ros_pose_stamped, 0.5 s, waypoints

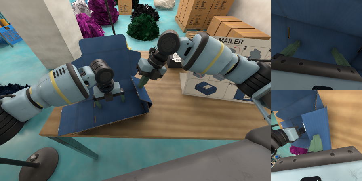R 518 -114 120, 0 43 -91, 6 -90 -42, 0. L 527 37 15, 0 0 -100, 7 -100 0, 109. Base. Head -13 50. Camera 203 -17 473, 63 -15 -76, -23 -97 0
right_pose: {position: {x: 0.5184, y: -0.1136, z: 0.1205}, orientation: {x: -0.976, y: -0.030, z: -0.008, w: 0.218}}
right_gripper: {position: 0.0000}
left_pose: {position: {x: 0.5270, y: 0.0370, z: 0.0147}, orientation: {x: 0.999, y: 0.036, z: 0.001, w: 0.000}}
left_gripper: {position: 0.1093}
base: {forward: 0.0000, left: 0.0000, turn_left: 0.000}
head: {pan: -0.228, tilt: 0.872}

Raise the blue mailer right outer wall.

right_pose: {position: {x: 0.5264, y: -0.1933, z: 0.1581}, orientation: {x: -0.991, y: -0.035, z: 0.008, w: 0.127}}
right_gripper: {position: 0.0003}
left_pose: {position: {x: 0.5232, y: 0.0420, z: 0.0087}, orientation: {x: 0.999, y: 0.033, z: -0.005, w: -0.001}}
left_gripper: {position: 0.1100}
head: {pan: -0.231, tilt: 0.872}
